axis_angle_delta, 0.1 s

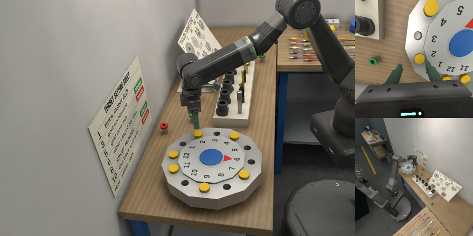R 659 -59 134, 0 0 -100, 13 99 1, 60. Base. Camera 781 919 895, -5 -80 -60, -98 16 -13

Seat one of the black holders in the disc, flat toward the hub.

position: -3.5 -3.3 0.3; rotation: -0.28 0.15 0.95 1.6
base: 0.0 0.0 0.0
